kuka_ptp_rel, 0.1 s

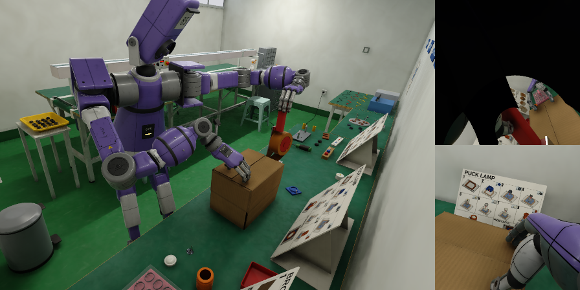R joints 74 4 -76 110 23 -80 85, 388 214 1012, -5 43 -90, 96 26 7, 73, tips 16 4 124, 21 91 126, 4 92 125, -11 92 121. L joints 109 100 -82 70 159 -98 -87, 316 492 1196, 26 -50 -83, -31 77 -56, 18, tips 6 -25 124, 23 -56 125, 4 -61 127, -12 -49 119. Torso joints 487. Base. Camera 956 -329 1522, -70 54 -46, 57 82 8

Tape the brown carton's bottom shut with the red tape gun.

R: GRIP(73.9)
L: PTP_REL {A1 0.03, A2 -0.14, A3 0.33, A4 0.06, A5 -0.47, A6 -0.01, A7 0.29}
L: GRIP(4.0)
